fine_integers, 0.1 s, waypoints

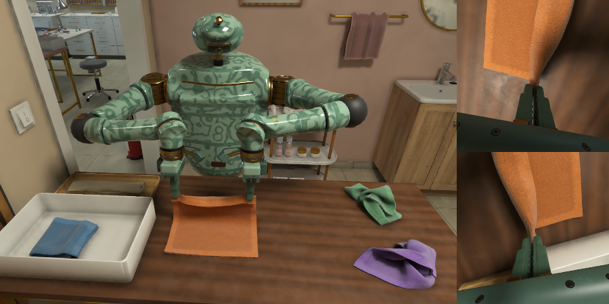R 447 -105 112, 14 1 -99, 99 0 14, 4. L 446 122 113, 14 0 -99, -99 -1 -14, 4. Base. Camera 1153 99 686, -86 -5 -51, -6 100 0
44673,-10468,11239,21488,21542,1561,395,44614,12199,11307,-21546,21414,-1561,386,0,0,0

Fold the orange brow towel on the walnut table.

50670,-10042,8854,20177,20238,3842,145,50543,12656,8932,-20276,20028,-3865,152,1,-9,0
